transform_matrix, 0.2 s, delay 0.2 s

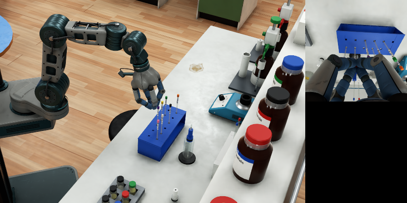R 517 -336 218, 23 -20 -95, 97 8 22, 4, tips 0 -11 157, 12 0 157, 0 12 157, -12 0 157. Camera 99 -1512 1253, 26 73 -63, 95 -30 4
matrix: -0.035 0.973 0.227 0.517 0.976 0.081 -0.200 -0.336 -0.213 0.215 -0.953 0.218; gripper: 0.004; thumb: 0.000 -0.011 0.157; index: 0.012 0.000 0.157; middle: 0.000 0.012 0.157; ring: -0.012 0.000 0.157

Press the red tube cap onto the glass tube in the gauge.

matrix: -0.024 0.907 0.421 0.584 0.924 0.181 -0.337 -0.409 -0.382 0.381 -0.842 0.223; gripper: 0.000; thumb: 0.000 -0.005 0.154; index: 0.003 0.000 0.152; middle: 0.000 0.004 0.152; ring: -0.003 0.000 0.152
